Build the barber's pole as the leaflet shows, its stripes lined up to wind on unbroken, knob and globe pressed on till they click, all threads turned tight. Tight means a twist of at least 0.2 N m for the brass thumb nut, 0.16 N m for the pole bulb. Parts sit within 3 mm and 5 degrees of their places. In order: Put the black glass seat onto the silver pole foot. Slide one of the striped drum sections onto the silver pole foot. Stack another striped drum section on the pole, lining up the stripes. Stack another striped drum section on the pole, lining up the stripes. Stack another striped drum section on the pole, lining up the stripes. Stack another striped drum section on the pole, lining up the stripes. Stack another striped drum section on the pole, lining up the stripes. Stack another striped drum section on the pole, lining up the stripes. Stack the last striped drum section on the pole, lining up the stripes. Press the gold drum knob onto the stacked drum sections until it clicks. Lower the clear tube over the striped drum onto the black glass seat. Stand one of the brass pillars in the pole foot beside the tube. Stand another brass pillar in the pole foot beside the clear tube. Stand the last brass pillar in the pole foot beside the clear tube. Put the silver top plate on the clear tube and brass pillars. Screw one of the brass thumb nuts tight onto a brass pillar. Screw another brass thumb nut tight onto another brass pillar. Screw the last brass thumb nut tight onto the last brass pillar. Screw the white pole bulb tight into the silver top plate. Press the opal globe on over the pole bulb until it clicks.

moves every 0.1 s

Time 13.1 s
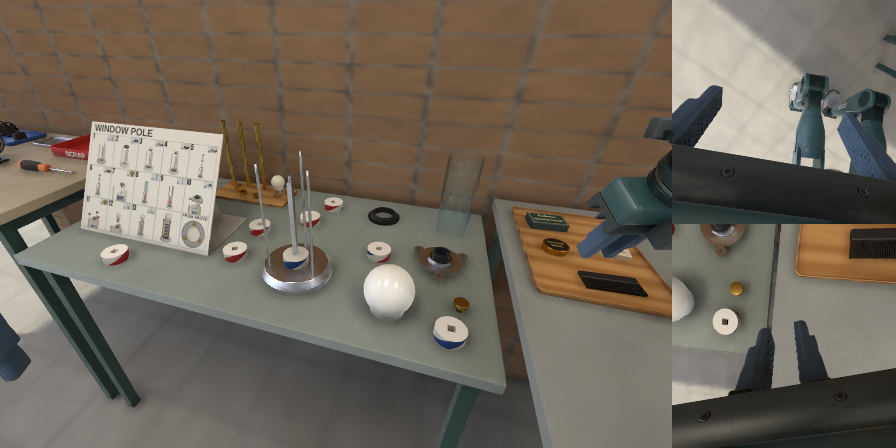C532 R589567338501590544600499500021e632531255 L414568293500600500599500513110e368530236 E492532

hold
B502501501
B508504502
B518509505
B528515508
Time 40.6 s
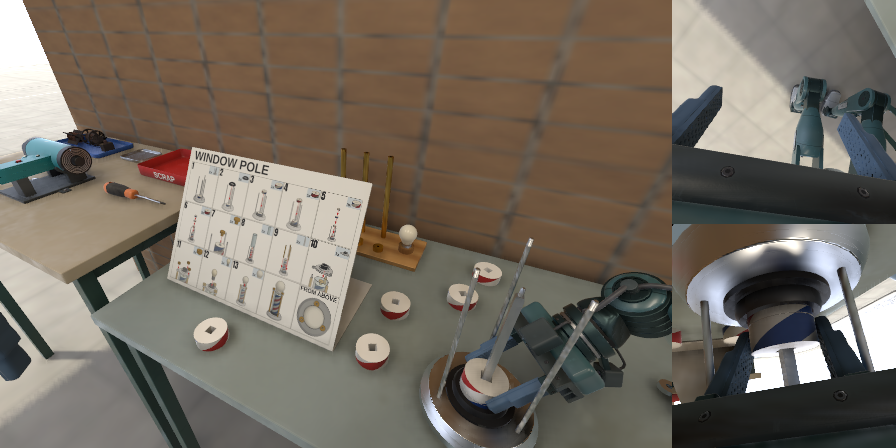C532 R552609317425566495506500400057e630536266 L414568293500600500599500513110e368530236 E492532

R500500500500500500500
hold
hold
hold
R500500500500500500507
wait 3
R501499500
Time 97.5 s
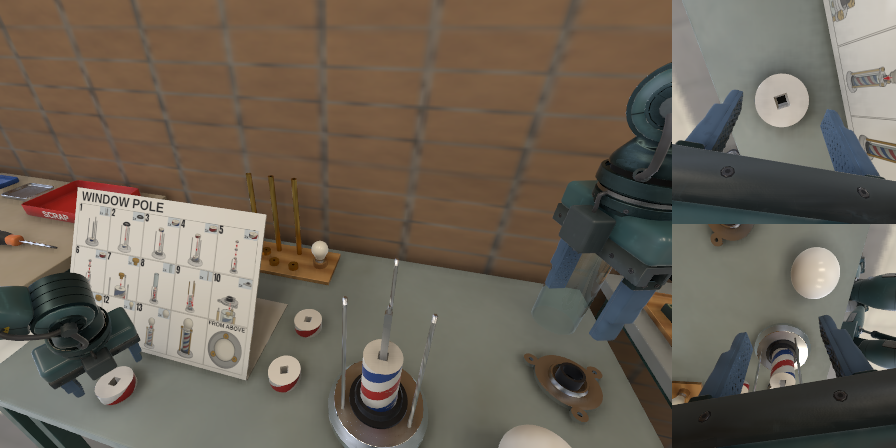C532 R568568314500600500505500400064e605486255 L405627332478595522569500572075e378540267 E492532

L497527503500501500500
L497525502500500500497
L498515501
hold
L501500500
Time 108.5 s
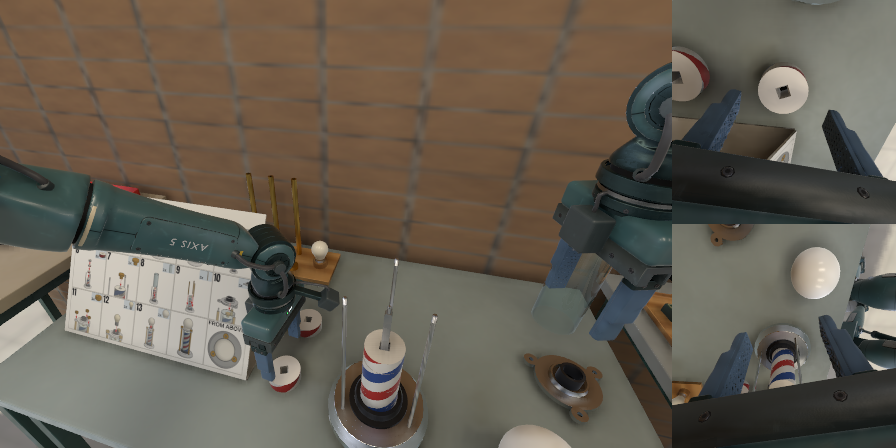C532 R568568314500600500505500400064e605486255 L478621338500600500463500407078e427526300 E492532

hold
L500500500
L500502500
L500514500500501501500e500513503
L500525501500502501497e498526505
L500528500
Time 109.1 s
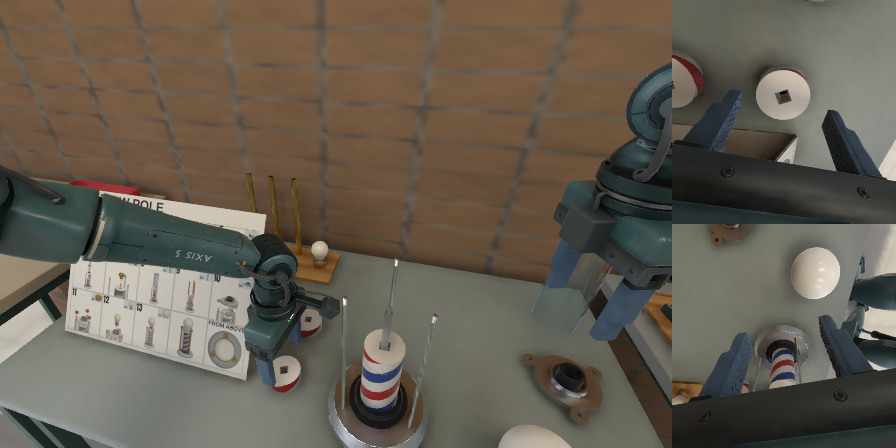C532 R568568314500600500505500400064e605486255 L478627338499600500462500407075e427532301 E492532

L499524501500501500497
L500522500
L500520500500500500497e501518502
L500513500
hold
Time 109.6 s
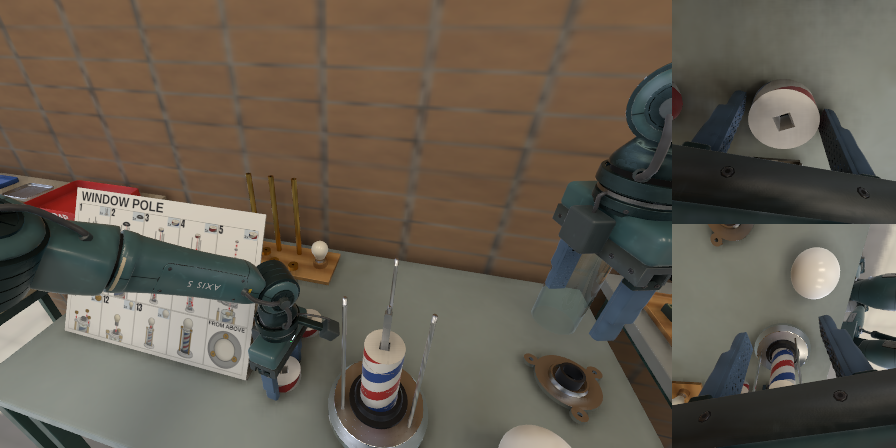C532 R568568314500600500505500400064e605486255 L478637338499600500461499408069e428541302 E492532

hold
L500500500500500500497
L500500500500500500496
hold
L500500500500500500497
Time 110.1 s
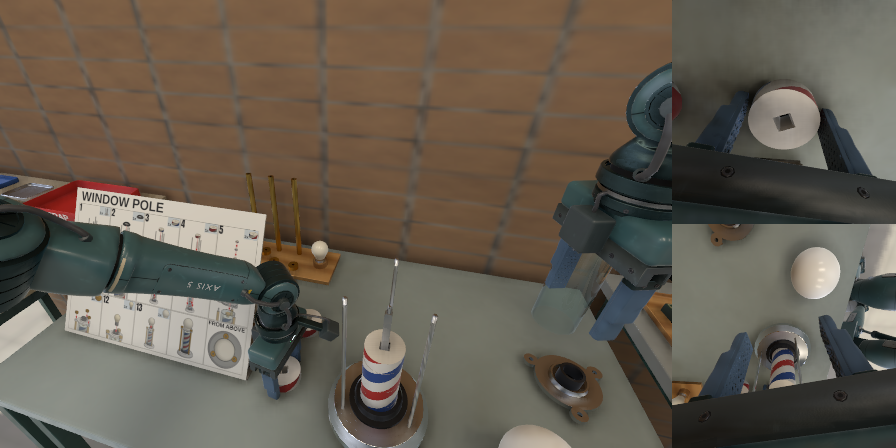C532 R568568314500600500505500400064e605486255 L478638338499600500462500408065e428541302 E492532

hold
L500500500500500500497
hold
L500500500500500500497
hold
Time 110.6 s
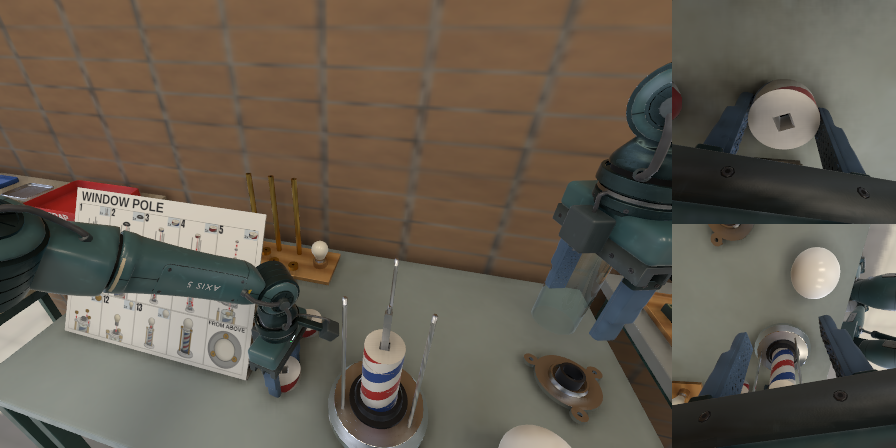C532 R568568314500600500505500400064e605486255 L478638338499600500462500408057e428541302 E492532

hold
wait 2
L500490500
L501478500
L503462499500502500500
L507450498499504500500
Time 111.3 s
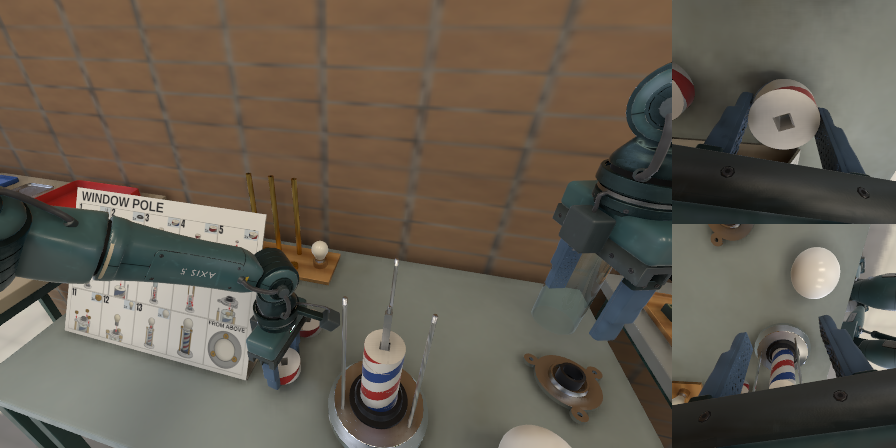C532 R568568314500600500505500400064e605486255 L479629338499600500461500408057e426535301 E492532

L509442497499506500500
L510440497500507500500
L511439497500508499500
L511440496500508499500
L511440496500507500500
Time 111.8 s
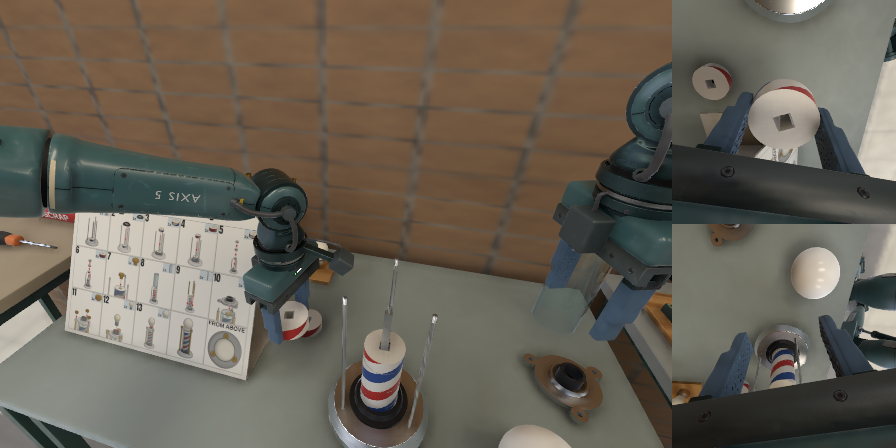C532 R568568314500600500505500400064e605486255 L484597336500600500449500414057e424519297 E492532

L511440497499507500500
L513440496499507500500
L518444494500508500500
L530453490500508500500
L543465486500509500500
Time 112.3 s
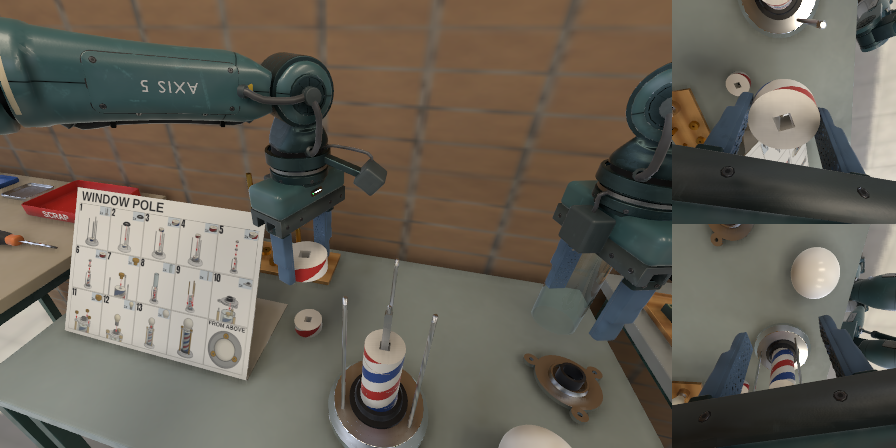C532 R568568314500600500505500400064e605486255 L493567333500600500438500422057e430507293 E492532

L552481483500508500500
L554493481500507500500
L545499484500506500500
L531500489500504499500
L516500494500502499500
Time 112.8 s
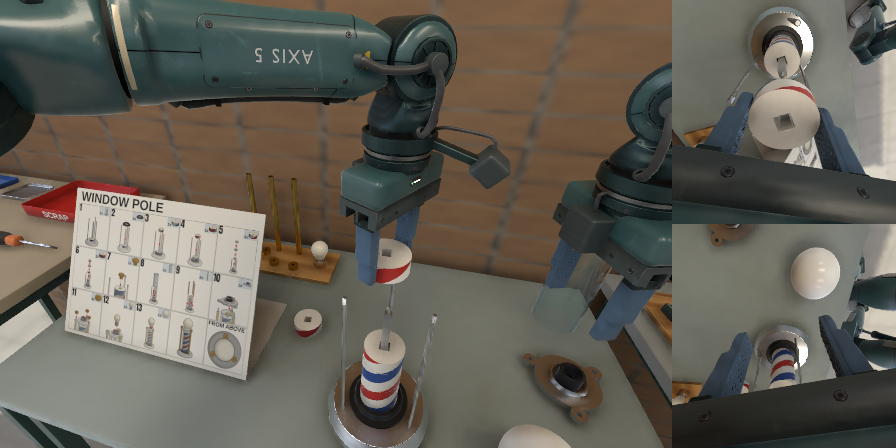C532 R568568314500600500505500400064e605486255 L517562324500600500429500430057e449506293 E492532

hold
hold
hold
hold
L499512501
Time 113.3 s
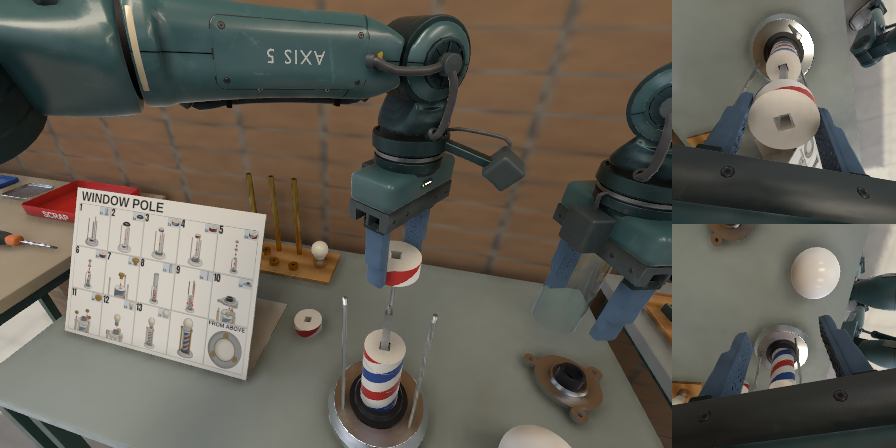C532 R568568314500600500505500400064e605486255 L518562324500600500428500430057e450506293 E492532

L499526500501501501500
L500537500e501510505
L500540499
L500532500
L500522500
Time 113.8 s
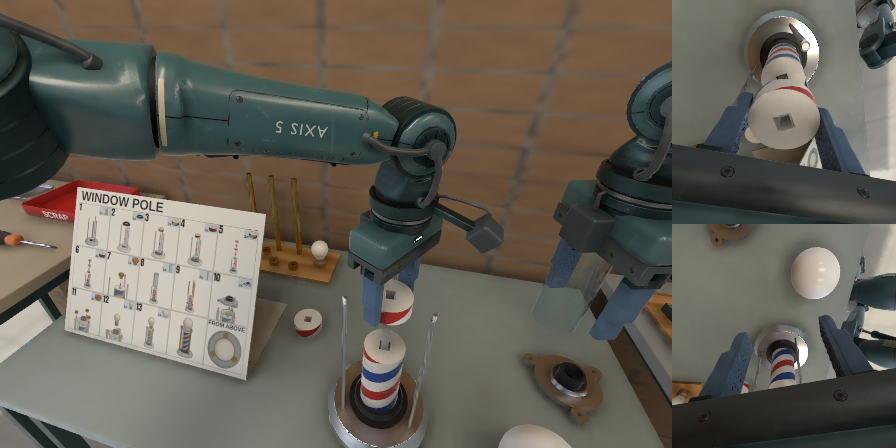C532 R568568314500600500505500400064e605486255 L518579324499600500427500431057e450511296 E492532

L500516500
L500515500499500499500
L500513500497500497500
L500509500495500495500
L500504499491500491500
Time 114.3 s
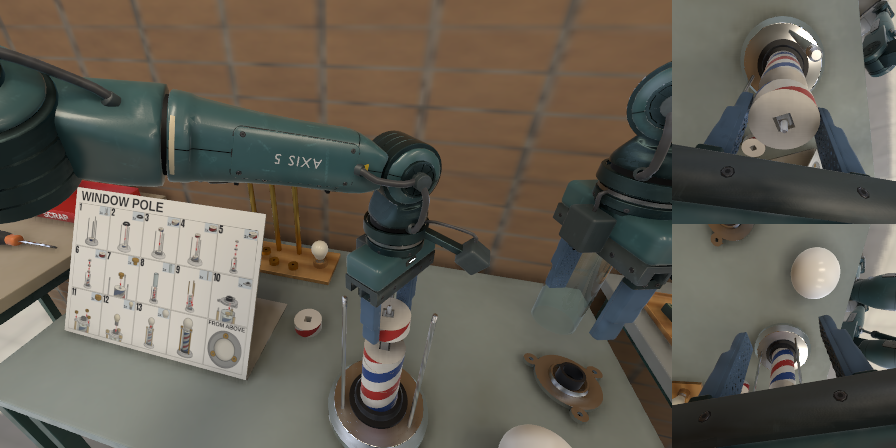C532 R568568314500600500505500400064e605486255 L518586324503600497427500431057e448516298 E492532

L500501499488500488500
L501500499486500487500
L501500499486500488500
L501500499487500488500
L501500499487500487500
